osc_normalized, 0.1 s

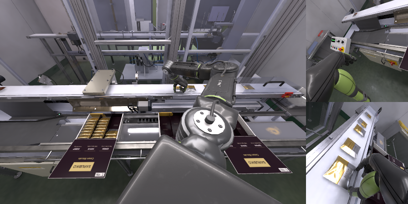R 237 -675 140, 0 -1 -100, -83 -55 0, 30, tips 15 16 124, 15 78 126, 6 43 74, -10 40 66, -21 39 60. L 449 252 360, 0 0 -100, -100 0 0, 96, tips 15 12 123, 21 -106 124, 4 -106 125, -13 -107 122, -28 -104 102. Base. Head -56 45. Camera 67 -69 624, 40 -58 -71, -83 -56 0

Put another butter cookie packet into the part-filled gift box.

[0.026, -0.042, 0.001, 0.001, 0.001, 0.007, 0.38, 0.000, 0.000, 0.000, 0.000, 0.000, 0.000, 0.000, 0.000, 0.000, 0.000, 0.000, 0.000, 0.000, 0.000, 0.000, 0.000, 0.000, 0.000, 0.000, 0.000, 0.000, -1.00, 0.000, 0.000, 0.000, 0.000, 0.000, 0.000, 0.000, 0.000, 0.000, 0.000, 0.000, 0.000, 0.000, 0.000, 0.000, 0.000, 0.000, 0.000, 0.000, 0.000]
